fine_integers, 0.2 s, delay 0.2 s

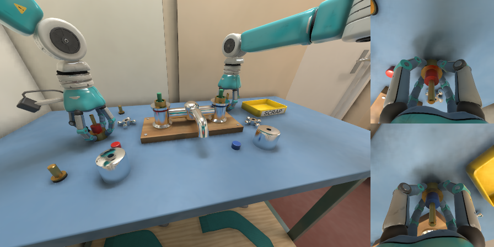R 611 -285 19, -1 -1 -100, -99 -12 1, 33, tips 0 -22 122, 23 0 122, 0 23 122, -23 0 123. L 500 166 18, -1 1 -100, 9 100 1, 32, tips 0 21 122, 23 0 122, 0 -24 122, -22 0 122. Base. Camera 166 -18 213, 85 -17 -50, -20 -98 0
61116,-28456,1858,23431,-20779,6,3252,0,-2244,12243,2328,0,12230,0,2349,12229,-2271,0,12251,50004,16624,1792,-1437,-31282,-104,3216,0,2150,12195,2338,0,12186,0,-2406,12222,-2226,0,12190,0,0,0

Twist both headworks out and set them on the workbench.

61115,-28426,1990,23427,-20784,10,3187,0,-2364,12250,2445,0,12241,0,2463,12239,-2387,0,12261,49980,16622,1768,-1447,-31270,-109,3236,0,2249,12195,2453,0,12196,0,-2521,12231,-2341,0,12199,-6,0,0
